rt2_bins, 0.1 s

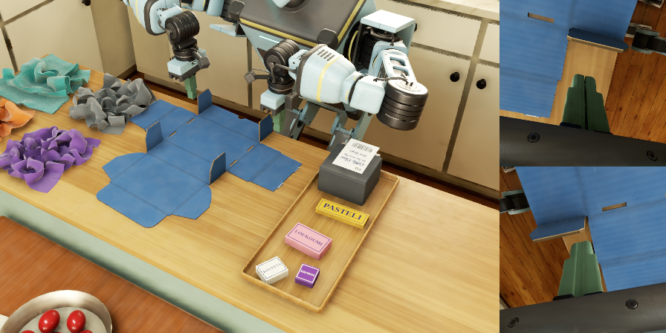R 393 -167 60, -1 6 -100, 100 0 -1, 0. L 377 124 62, 1 -2 -100, -100 0 -1, 0. Base. Camera 1413 816 987, -60 -46 -65, -60 80 -1

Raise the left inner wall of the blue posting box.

0 142 135 126 133 128 128 255 136 143 127 133 128 128 243 128 128 128
